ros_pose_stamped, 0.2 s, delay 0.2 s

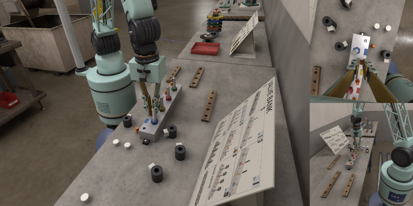R -296 -437 77, 0 0 -100, -6 100 0, 12. Base. Camera -866 -736 582, 72 36 -59, 40 -91 -7
pose: {position: {x: -0.2956, y: -0.4369, z: 0.0768}, orientation: {x: 0.030, y: -1.000, z: 0.000, w: 0.001}}
gripper: {position: 0.0125}
base: {forward: 0.0000, left: 0.0000, turn_left: 0.000}

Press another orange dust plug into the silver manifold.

gripper: {position: 0.0338}
